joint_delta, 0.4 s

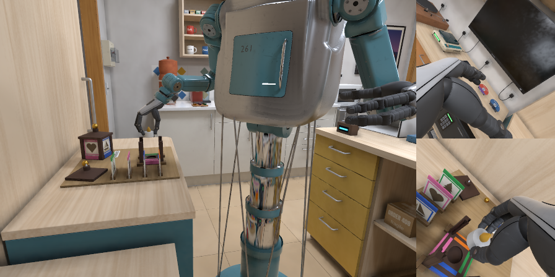R joints -45 20 24 132 8 -61 39, 215 -434 141, 0 0 -100, 80 -60 0, 31, tips 16 23 124, 24 69 125, 6 69 125. L joints -23 14 40 121 94 -68 28, 328 307 326, 29 -95 -15, -94 -31 16, 96, tips 15 12 123, 21 -106 124, 4 -106 125. Torso joints 528. Base. Camera 834 395 375, -75 -62 -25, -64 77 1

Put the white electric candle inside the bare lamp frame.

R523458458413441578501485t501506499i499496500m500496499 L500500500500501500500500
